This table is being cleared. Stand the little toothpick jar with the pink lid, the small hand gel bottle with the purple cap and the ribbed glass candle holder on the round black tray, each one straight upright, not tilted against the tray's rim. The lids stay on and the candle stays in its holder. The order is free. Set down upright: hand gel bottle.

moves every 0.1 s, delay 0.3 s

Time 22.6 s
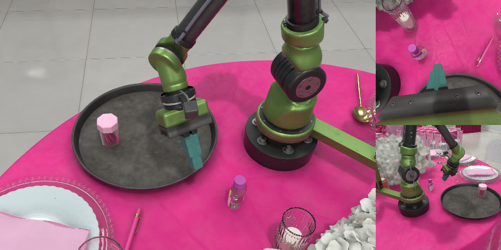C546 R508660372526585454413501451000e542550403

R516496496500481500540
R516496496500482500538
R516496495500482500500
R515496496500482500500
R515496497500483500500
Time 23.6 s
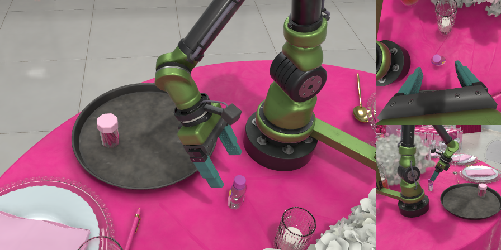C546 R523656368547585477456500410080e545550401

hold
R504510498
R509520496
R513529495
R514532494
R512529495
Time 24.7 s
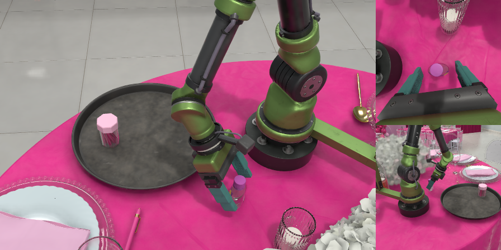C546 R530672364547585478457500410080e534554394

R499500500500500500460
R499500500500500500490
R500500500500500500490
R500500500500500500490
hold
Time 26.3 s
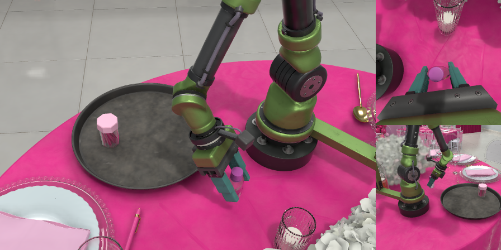C546 R528667365545585474450500413049e539552397

R475495509500519500500
R476497509500519500500
R476498509500519500500
R475499509500519500500
R475500509500519500500
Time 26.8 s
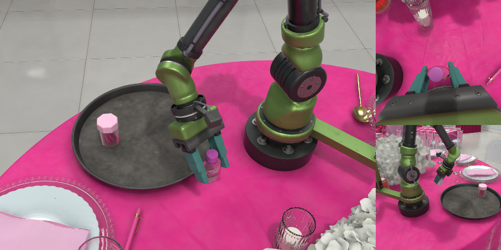C546 R515662370534585460424500435049e542550402

R476500509500519500500
R476500509500519501500
R475501510500519501500
R475502510500519500500
R475502510500519500500
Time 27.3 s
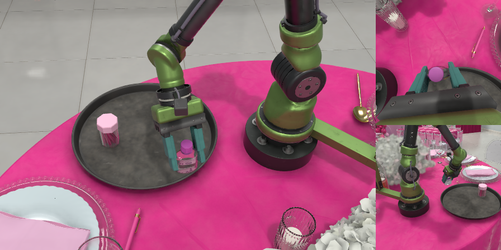C546 R502661375518585450406500466049e540551403

R474503511501519500500
R474505511501519500500
R476507511500518500500
R482510508500514501500
R488511505500509501500
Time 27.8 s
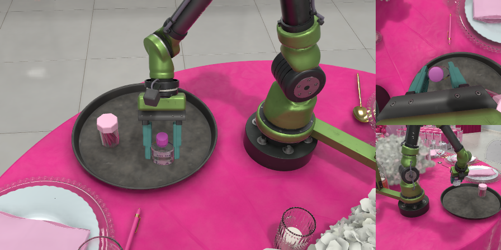C546 R489662381499585448400500501049e536552404

R494507503500504500500
hold
hold
hold
R500509500
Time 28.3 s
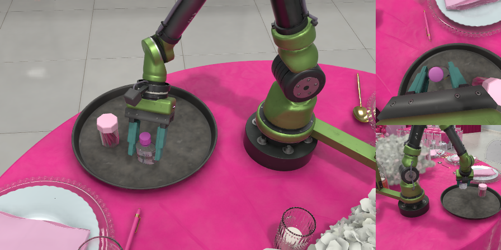C546 R480667385488585449403500523049e530554403

R500517500
R500516500
R500511499500500500531
hold
R500501500
hold
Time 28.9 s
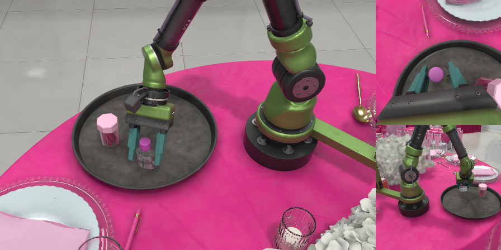C546 R480672385488585449403500523049e525556403

hold
hold
hold
hold
hold
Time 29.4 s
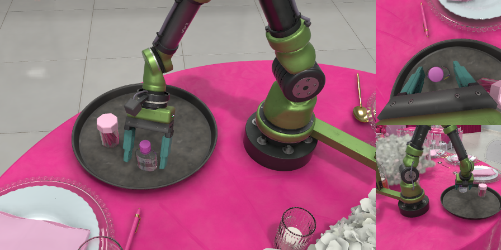C546 R480673385488585449403500523078e524557403

hold
R500490500
R501478500
R502464497500498500500
R506456493500496500514
R514460484500491500500
R522470475500485500500
R526483469499482500500
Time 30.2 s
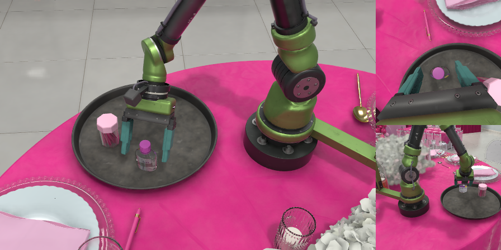C546 R480664384488585449402500522080e532553403

R527493468499481500500
R529498469499481499500
R529499470499481499500
R531500473499481500500
R533501476500481500500
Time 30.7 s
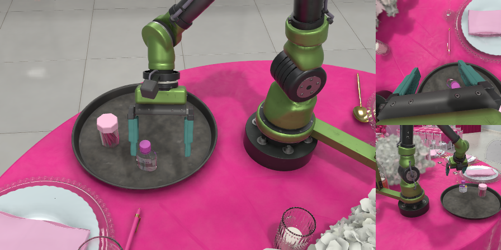C546 R491651371502585447400499496094e548549405

R534501478500482499500
R535500479499482499500
R536500482499481500500
R536500484499481500500
R537500485499481499500
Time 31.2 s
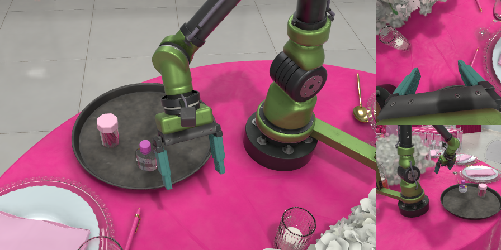C546 R508651357520585451407500462094e550549403

R538500485499481499500
R539500486500482499500
R539500488500482500500
R538500489499482500500
R535500490499483499500
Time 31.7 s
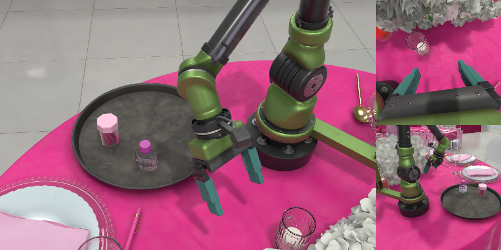C546 R528651347537584460426500432094e553549403

R528500493500487499500
R520500495500491500500
R510500498500495500500
R503500499
hold
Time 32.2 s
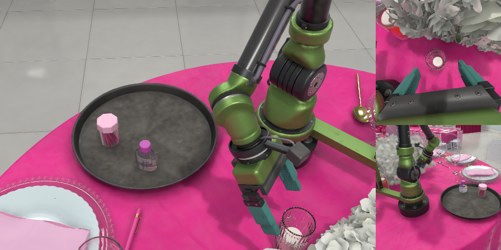C546 R547651342548584473450500413094e554549401

hold
R504509498
R508519496
R511527495499500499500
R512530494
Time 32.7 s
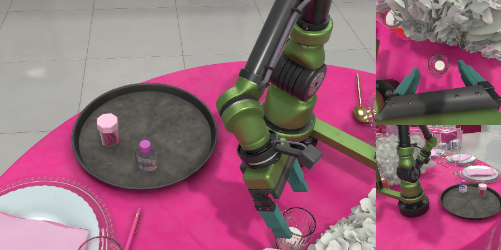C546 R550651341549584475454500411094e554549401

R511528495
R509521496500500500460
R506513497500500500460
R503508498500500500460
hold
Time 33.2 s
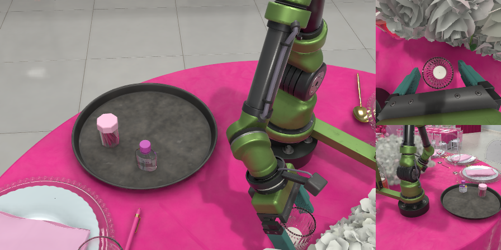C546 R555666338550583474455500411094e546551390

hold
R500500500500500500460
R500500500500500500460
R500500500500500500490
R500500500500500500490
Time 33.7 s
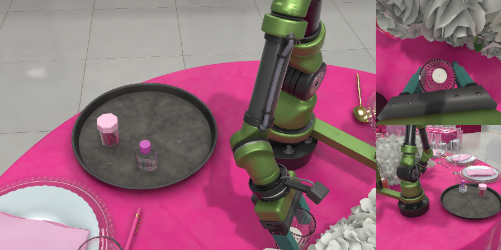C546 R557669337550583475455500411062e543553386

R500500500500500501490
hold
hold
R499489500500501500500
R497476501500502500500
R491463504500505500500
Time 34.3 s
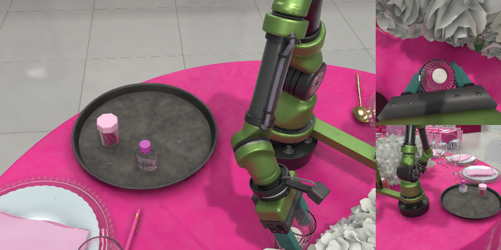C546 R557669337549583475455500411061e543553387

R484456509500508499500
R474460514500513499500
R467470518500517500500
R464481520500519500500
R464489520500520500500
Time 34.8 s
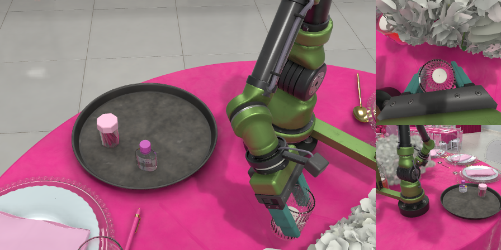C546 R552652340547583470446500416061e554549400

R464495520500520500500
R463498521500520500500
R464500523500519500500
R465500524501519500500
R466500525501520500500
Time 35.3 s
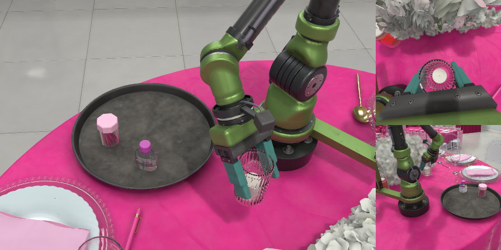C546 R533645351533583455420499440061e564549411

R467500527500520500500
R469500528500520500500
R470500529501519501500
R471500531501519501500
R472500532500520500500
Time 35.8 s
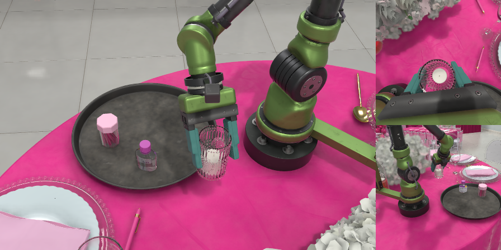C546 R516645363517583447405500469061e565549411

R474500533500520500500
R476500535500519500500
R477501536500519500500
R477503536501520500500
R477507536501520500500
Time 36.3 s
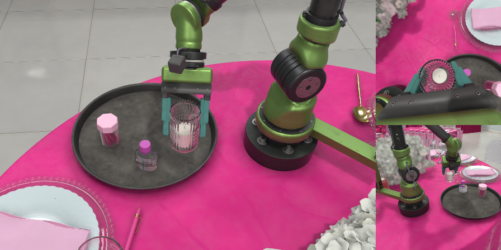C546 R500645382495583444400500509061e564549411

R478512536500519500500
R480522534500517500500
R482531530501515500500
R489531519501510500500
R495525509
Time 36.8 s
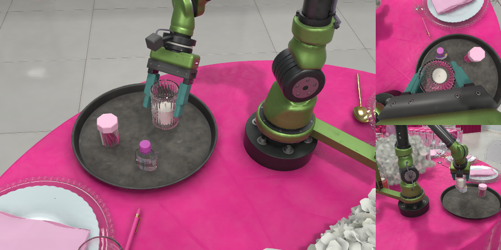C546 R488649402476583449410500543061e557548410

R499514502
hold
R500500500500501500500
hold
R500500500500500500500
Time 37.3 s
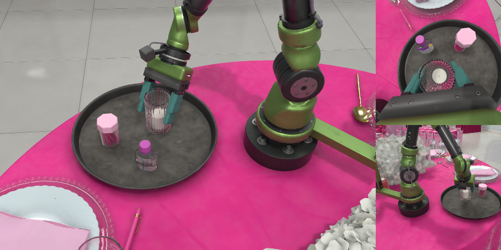C546 R484661409470583453416500554061e539551409

R501501499
R500508499e492502503
R500516500
R500515501
R501510500500500500533
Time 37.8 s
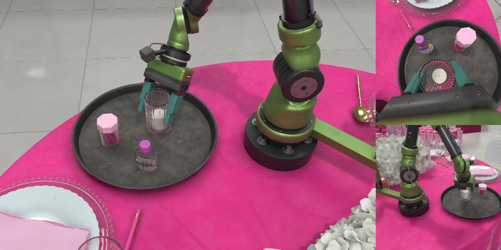C546 R484662409470583453416500554061e539551409

R500505500
hold
hold
hold
hold
